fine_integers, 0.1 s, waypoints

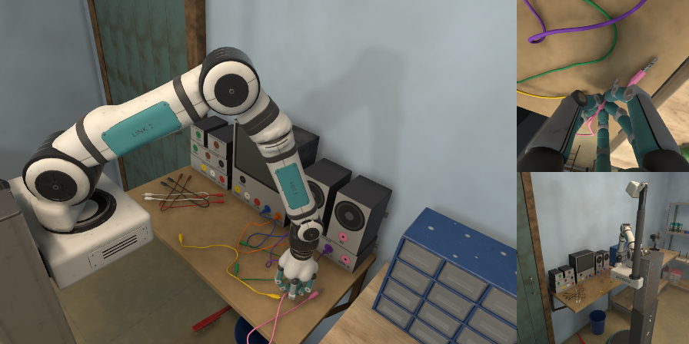R 459 -311 50, -1 1 -100, -44 -90 0, 7, tips 0 -11 146, 18 -6 145, 6 8 146, -8 12 145, -14 -5 145. Base. Camera -96 -623 853, 63 55 -55, 69 -72 7
45936,-31066,5050,-30539,7083,141,741,0,-1071,14589,1781,-612,14479,577,786,14568,-795,1232,14527,-1436,-543,14517,0,0,0

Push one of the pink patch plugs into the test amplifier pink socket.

47240,-31445,3911,-30635,6790,45,842,0,872,13292,-570,186,12829,-1076,-1407,12520,745,-918,12680,1002,406,12778,-21,-12,2
